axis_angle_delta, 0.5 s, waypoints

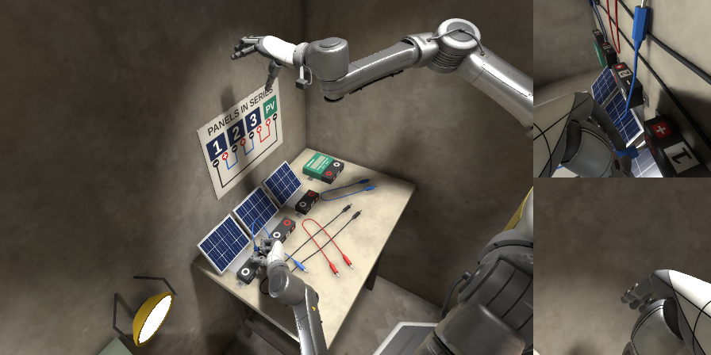R 787 163 594, 73 17 -66, 61 28 74, 104, tips 9 -10 133, 25 112 135, 7 113 135, -11 113 131. L 649 342 72, 88 28 -38, -31 95 0, 1, tips 18 -38 122, 19 -62 123, 7 -49 67, -11 -47 60. Base. Camera 124 628 915, 61 -43 -66, -64 -76 -10

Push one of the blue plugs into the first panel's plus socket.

right position: 0.0 0.0 0.0; rotation: 0.86 0.51 0.10 0.1; thumb: 0.0 0.0 0.0; index: 0.0 0.0 0.0; ring: 0.0 0.0 0.0
left position: -0.3 0.1 -1.0; gripper: 0.0; thumb: 0.1 -1.0 -0.4; index: 0.2 0.9 -0.4; middle: 0.0 0.0 0.0; ring: 0.0 0.0 0.1
base: 0.0 0.0 0.0
